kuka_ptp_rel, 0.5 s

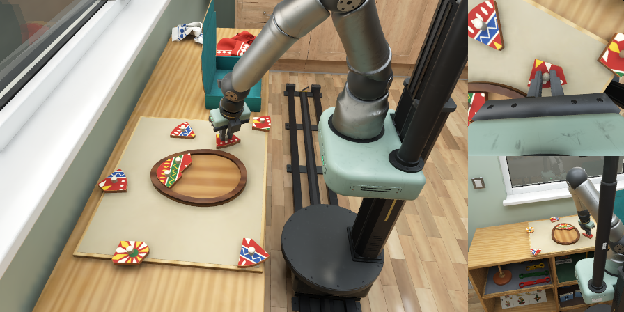R joints -57 36 -49 132 28 20 48, 432 30 39, 15 -27 -95, -86 -50 0, 15. Torso joints 452. Base. Camera 334 895 739, 6 -74 -67, -100 -9 0

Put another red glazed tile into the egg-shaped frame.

PTP_REL {A1 -5.81, A2 -4.32, A3 -6.86, A4 -0.05, A5 -5.18, A6 4.21, A7 0.33}
GRIP(0.0)
